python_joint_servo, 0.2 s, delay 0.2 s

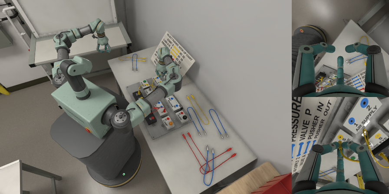R joints 93 18 -97 67 -117 102 43, 610 -115 99, 0 0 -100, -89 45 0, 6, tips 0 -12 146, 10 6 145, -9 5 144. L joints 98 56 -91 82 -125 117 24, 536 405 160, 0 0 -100, 80 60 0, 29, tips 0 22 133, 20 -11 132, -19 -11 133. Torso joints 330. Base. Camera -170 -502 1044, 47 32 -82, 57 -82 0
right.servo_j([1.626, 0.319, -1.699, 1.167, -2.041, 1.788, 0.751])
right.gripper.move(0.006)
right.move_thumb(0.000, -0.012, 0.146)
right.move_index(0.010, 0.006, 0.145)
right.move_middle(-0.009, 0.005, 0.144)
left.servo_j([1.704, 0.971, -1.597, 1.430, -2.190, 2.040, 0.418])
left.gripper.move(0.029)
left.move_thumb(0.000, 0.022, 0.133)
left.move_index(0.020, -0.011, 0.132)
left.move_middle(-0.019, -0.011, 0.133)
torso.move(0.330)
base.move(0.000, 0.000, 0.000)

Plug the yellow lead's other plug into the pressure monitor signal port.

right.servo_j([1.621, 0.304, -1.712, 1.133, -2.034, 1.801, 0.724])
right.gripper.move(0.004)
right.move_thumb(0.001, 0.006, 0.135)
right.move_index(-0.009, -0.009, 0.130)
right.move_middle(0.009, -0.007, 0.131)
